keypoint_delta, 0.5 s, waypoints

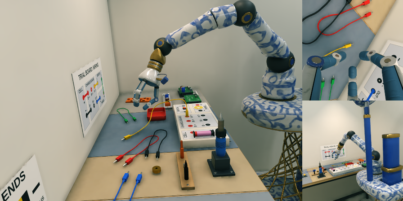R -70 298 875, -44 83 -35, -88 -48 -3, 31, tips 0 -23 147, 20 12 146, -21 12 146. Base. Camera 1234, -3 31 95, 100 8 0

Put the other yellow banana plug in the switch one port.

R467588490472468454471477508t500499500i500500500m500500500 B500500500
